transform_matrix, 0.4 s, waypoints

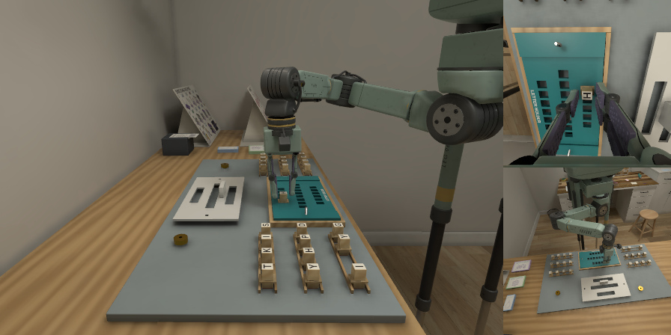R 603 -102 66, -4 1 -100, 98 -22 -4, 28. Base. Camera 811 582 340, -18 -94 -30, -98 19 -2
matrix: 0.218 0.975 -0.037 0.603 0.976 -0.217 0.006 -0.102 -0.002 -0.037 -0.999 0.066; gripper: 0.028
base: 0.000 0.000 0.000

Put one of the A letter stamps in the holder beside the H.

matrix: 0.218 0.976 -0.011 0.557 0.976 -0.218 0.002 -0.249 0.000 -0.011 -1.000 0.085
